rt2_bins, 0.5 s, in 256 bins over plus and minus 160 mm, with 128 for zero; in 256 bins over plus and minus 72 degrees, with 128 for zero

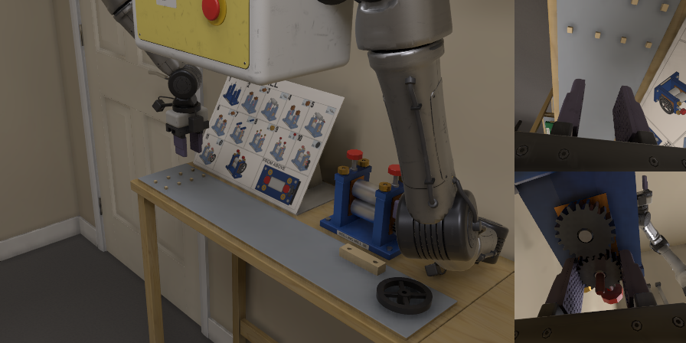R 404 -64 104, 1 100 0, -100 1 6, 41. L 238 479 118, 0 0 -100, 100 -1 0, 34. Base. Camera -568 -680 668, 61 68 -40, 75 -67 1

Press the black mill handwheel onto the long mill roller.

0 128 119 128 128 128 128 105 128 128 128 128 128 128 162 128 128 128
